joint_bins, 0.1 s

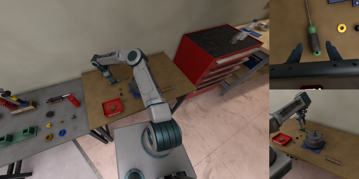R joints 1 76 55 68 -73 80 -36, 649 198 75, 2 -33 -94, -100 -9 1, 60. Torso joints 597. Base. Head -12 55. Camera -6 135 797, 55 -12 -82, -22 -98 0

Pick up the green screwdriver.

127 130 127 126 127 127 126 138 128 128 128 128 128 128
